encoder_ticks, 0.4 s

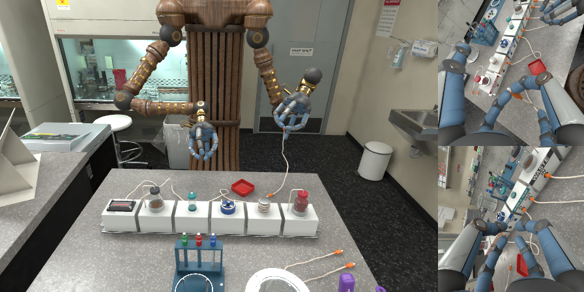R joints 49 50 -123 125 -21 -83 -77, 614 -21 210, 87 11 -47, -48 27 -83, 30, tips 0 -25 179, 25 0 179, 0 25 178, -25 0 179. L joints 84 20 -58 130 60 -103 73, 582 335 337, 52 -48 -71, -53 -83 17, 6, tips 0 13 162, 116 0 177, 0 -12 162, -115 0 177. Torso joints 491. Base. Camera 1658 66 812, -88 -2 -47, -3 100 2
2602,2618,649,3473,1804,1106,1176,30,0,-25,179,25,0,179,0,25,178,-25,0,179,3002,2279,1386,3529,2727,877,2874,6,0,13,162,116,0,177,0,-12,162,-115,0,177,491,0,0,2048

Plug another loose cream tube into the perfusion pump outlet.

2602,2618,649,3473,1804,1106,1176,30,0,-25,178,25,0,179,0,25,179,-25,0,179,2995,2281,1449,3531,2809,914,3040,0,0,6,156,116,0,177,-1,0,154,-115,0,177,491,0,0,2048
